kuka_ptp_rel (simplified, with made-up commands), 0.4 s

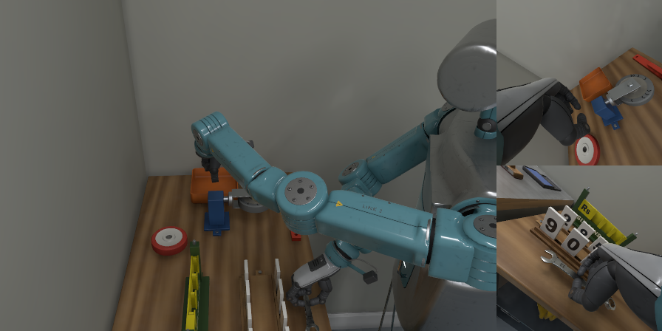R joints 50 0 -87 107 9 -89 74, 335 135 905, 2 10 -99, 92 39 6, 2, tips 18 34 106, 18 58 108, 7 45 63. L joints 90 -4 -65 35 80 -66 -22, 634 -44 1087, -1 0 -100, -55 83 0, 4, tips 18 -34 106, 18 -61 108, 6 -44 74. Torso joints 357. Base. Camera 246 848 1745, 26 -80 -54, -95 -31 0

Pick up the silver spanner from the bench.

R: PTP_REL {A1 1.86, A2 8.96, A3 5.68, A4 10.44, A5 2.27, A6 -8.29, A7 3.38}
R: GRIP(0.2)
L: PTP_REL {A1 3.34, A2 -1.92, A3 -11.34, A4 -3.49, A5 4.09, A6 6.11, A7 11.57}
L: GRIP(4.2)
